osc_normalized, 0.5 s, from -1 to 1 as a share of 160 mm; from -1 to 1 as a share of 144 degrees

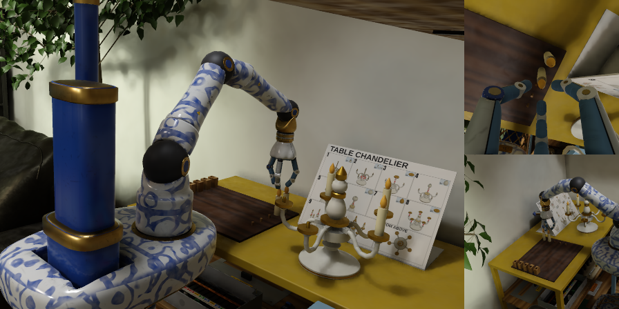R 598 15 127, 0 0 -100, -15 -99 0, 38, tips 0 -27 147, 23 14 147, -23 13 147. Base. Camera -631 -772 582, 75 62 -25, 65 -76 7

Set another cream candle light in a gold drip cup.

[0.002, -0.003, -0.319, 0.000, 0.000, 0.000, 0.47, 0.000, 0.000, 0.000, 0.000, 0.000, 0.000, 0.000, 0.000, 0.000, 0.000, 0.000, 0.000]
